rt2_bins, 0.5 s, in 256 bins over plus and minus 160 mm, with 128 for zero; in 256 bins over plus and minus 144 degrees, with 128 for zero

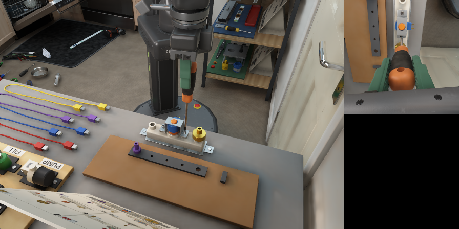R 628 -184 214, 0 1 -100, -85 53 1, 31. Camera 1055 -367 527, -70 24 -67, 33 94 0

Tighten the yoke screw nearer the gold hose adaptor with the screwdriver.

0 128 128 125 128 128 171 204
